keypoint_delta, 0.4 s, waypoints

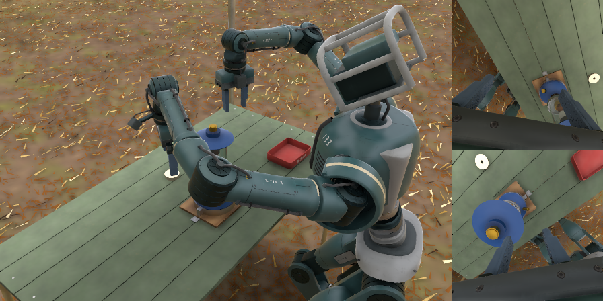R 27 634 1200, 1 100 -1, 89 0 46, 51. L -153 664 950, 0 100 0, -26 0 96, 110. Base. Camera 1015, 0 56 83, 100 0 0

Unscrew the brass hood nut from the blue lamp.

R452504474492499519505499482 L521519500524492499436504531 B500500500
